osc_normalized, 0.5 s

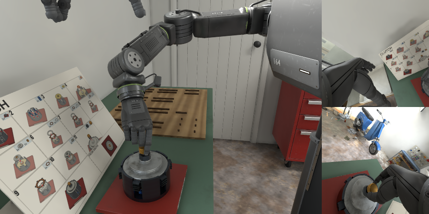R 502 87 126, 0 0 -100, -25 97 -1, 12, tips 13 22 105, 13 54 106, 6 37 53, -9 35 47, -18 35 43. L 538 224 420, 0 0 -100, -100 0 0, 81, tips 13 10 103, 18 -89 104, 3 -90 105, -11 -90 102, -24 -88 86. Base. Camera 477 526 410, -4 -92 -38, -100 5 -3

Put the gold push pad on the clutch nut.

[0.000, 0.000, 0.000, 0.000, 0.000, 0.000, 0.58, -0.004, -0.082, 0.016, -0.009, 0.079, 0.018, 0.000, 0.000, 0.000, 0.000, 0.000, 0.000, 0.000, 0.000, 0.000, 0.000, 0.000, 0.000, 0.000, 0.000, 0.000, -1.00, 0.000, 0.000, 0.000, 0.000, 0.000, 0.000, 0.000, 0.000, 0.000, 0.000, 0.000, 0.000, 0.000, 0.000, 0.000, 0.000, 0.000, 0.000]
